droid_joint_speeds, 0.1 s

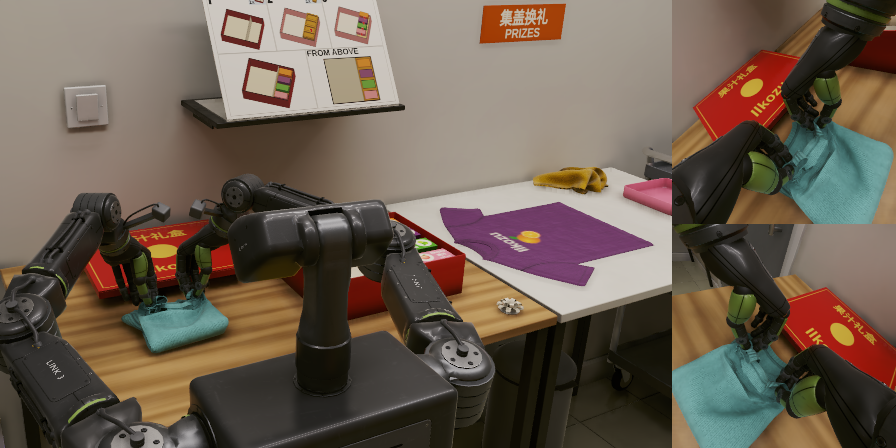R joints 101 18 -90 55 103 -70 15, 621 -49 46, -26 13 -96, 87 45 -17, 1, tips 16 43 122, 21 59 124, 4 60 124, -12 57 122, -28 59 109. L joints 97 16 -79 54 94 -75 17, 621 41 51, -25 -14 -96, -88 45 17, 2, tips 16 -40 123, 21 -57 125, 4 -57 124, -13 -57 122, -27 -57 110. Torso joints 242. Base. Camera -659 384 731, 80 -46 -37, -49 -87 4

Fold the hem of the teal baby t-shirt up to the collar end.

[0.22, 0.07, -0.45, 0.21, 0.18, 0.39, 0.03, 0.86, 0.000, -0.052, 0.012, 0.000, 0.030, 0.000, 0.000, 0.021, 0.001, 0.000, 0.021, 0.000, 0.000, 0.021, 0.000, 0.00, 0.15, -0.04, 0.32, -0.20, 0.24, 0.12, 0.80, -0.005, 0.015, 0.004, -0.005, -0.021, -0.004, 0.000, -0.014, 0.003, 0.000, -0.012, 0.000, 0.000, 0.000, 0.000, 0.000, 0.000, 0.000, 0.00]
